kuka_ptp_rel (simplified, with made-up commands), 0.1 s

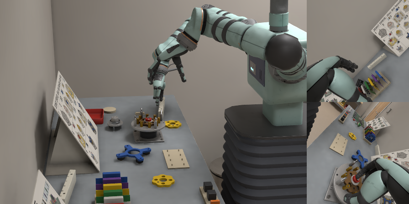R joints 62 91 -83 113 130 -37 -44, 393 -300 142, 0 0 -100, 40 92 0, 26, tips 13 12 104, 13 65 105, 5 37 62. L joints 100 88 -70 126 111 -92 91, 436 239 404, 0 0 -100, -100 0 0, 81, tips 13 10 103, 18 -89 104, 3 -90 105. Torso joints 303. Base. Camera 643 1691 859, -11 -93 -34, -99 11 0

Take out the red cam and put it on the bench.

R: PTP_REL {A1 1.49, A2 -2.77, A3 -0.25, A4 -1.46, A5 -1.84, A6 -0.30, A7 3.10}
R: GRIP(25.0)
L: PTP_REL {A1 0.05, A2 0.10, A3 0.02, A4 0.16, A5 0.05, A6 -0.03, A7 0.09}
